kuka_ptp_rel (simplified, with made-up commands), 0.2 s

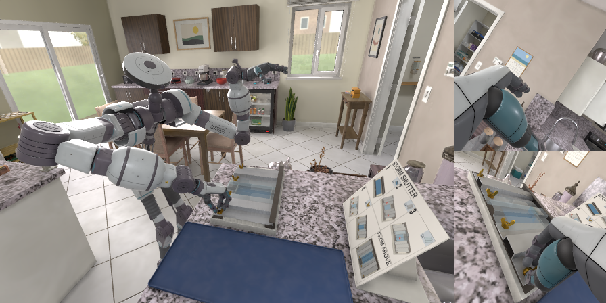R joints 142 57 -139 117 105 -18 -15, 641 -177 66, 7 10 -99, 52 85 13, 9, tips 14 41 153, 31 63 151, 10 77 156. L joints 72 33 8 135 17 -95 83, 654 374 563, 90 -35 -24, -42 -85 -33, 119, tips 21 14 152, 30 -130 154, 6 -130 154. Torso joints 481. Base. Camera 1140 -799 731, -52 74 -44, 83 55 -5

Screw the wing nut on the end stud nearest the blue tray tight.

R: PTP_REL {A1 -3.37, A2 0.71, A3 4.76, A4 -1.69, A5 5.61, A6 -4.96, A7 -8.56}
R: GRIP(13.1)
R: SET_thumb({thumb_x -0.2, thumb_y -3.0, thumb_z 0.1})
R: SET_index({index_x 1.0, index_y 3.6, index_z 1.0})
R: SET_middle({middle_x 0.5, middle_y 2.1, middle_z -0.1})
L: PTP_REL {A1 -0.14, A2 0.03, A3 0.22, A4 -0.04, A5 0.13, A6 0.11, A7 -0.06}
